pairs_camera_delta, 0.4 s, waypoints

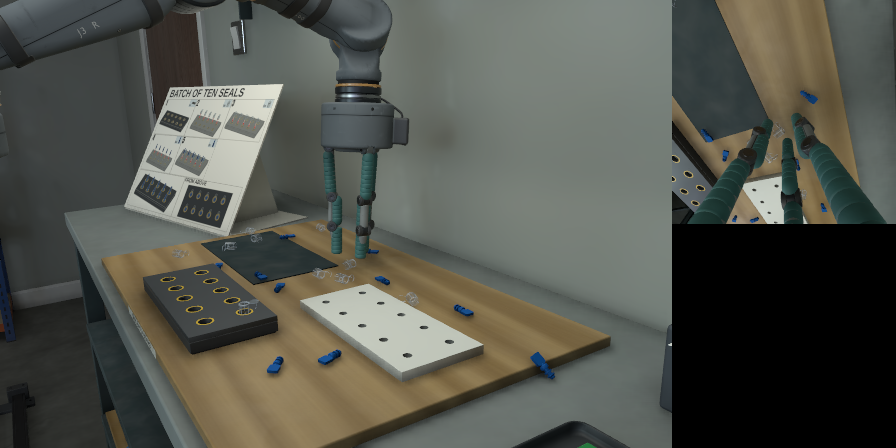R 25 30 831, -2 99 17, 62 -12 78, 33. Base. Camera 278, -4 -97 -25

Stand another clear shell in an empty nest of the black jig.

position x=+1 y=+12 z=+3 rotation rx=-0.4 ry=+0.0 rz=+0.0
